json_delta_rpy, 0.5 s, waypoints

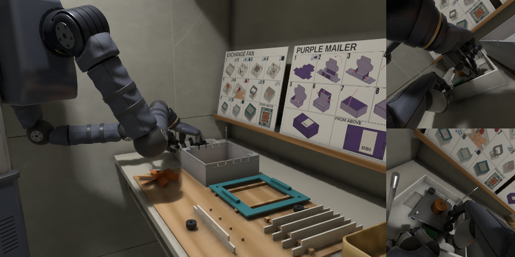R 530 -232 839, 10 -10 -99, 71 -69 14, 27, tips 11 26 124, 25 67 125, 7 69 125, -10 40 62, -21 39 57. L 524 -139 822, 46 -19 -86, -81 29 -50, 0, tips 13 -52 119, 16 -62 124, 7 -45 63, -10 -43 56, -22 -42 51. Base. Camera -427 -875 1189, 81 54 -22, 55 -83 -3

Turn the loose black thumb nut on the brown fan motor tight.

{"right": {"position": {"x": -0.5, "y": -1.8, "z": -0.4}, "rotation": {"roll": 0.0, "pitch": 0.0, "yaw": 44.4}, "grip": 0.18, "thumb": {"thumb_x": 4.0, "thumb_y": 5.9, "thumb_z": 0.7}, "index": {"index_x": -1.6, "index_y": -5.1, "index_z": 0.5}, "middle": {"middle_x": -0.8, "middle_y": -7.6, "middle_z": -0.1}, "ring": {"ring_x": 0.0, "ring_y": 0.1, "ring_z": 2.9}, "little": {"little_x": 0.0, "little_y": 0.0, "little_z": 2.4}}, "left": {"position": {"x": -0.1, "y": 2.3, "z": -9.1}, "rotation": {"roll": 0.5, "pitch": 0.7, "yaw": 0.3}, "thumb": {"thumb_x": 12.2, "thumb_y": -27.1, "thumb_z": -18.6}, "index": {"index_x": 14.9, "index_y": 54.1, "index_z": -41.6}, "ring": {"ring_x": -0.1, "ring_y": -0.2, "ring_z": -0.2}, "little": {"little_x": 0.4, "little_y": -0.1, "little_z": 0.1}}, "base": {"forward": 0.1, "left": -0.1, "turn_left": 0.0}}
